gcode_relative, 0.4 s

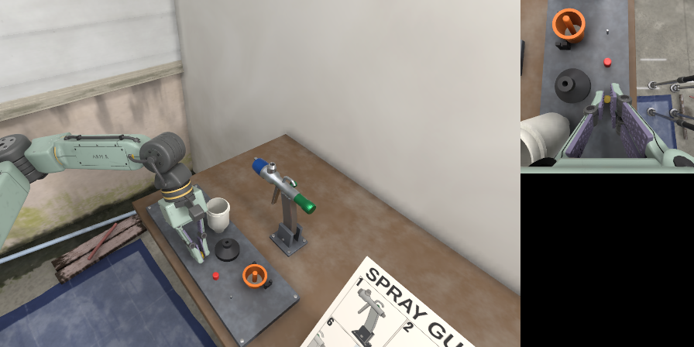R 610 9 865, 4 -42 -91, -100 -8 0, 9. Base. Camera 479 -380 1466, 45 60 -67, 83 -56 5

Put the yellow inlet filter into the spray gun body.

G91 G1 X0.0 Y0.1 Z29.5 A0.0 B0.0 C0.0 S6.0
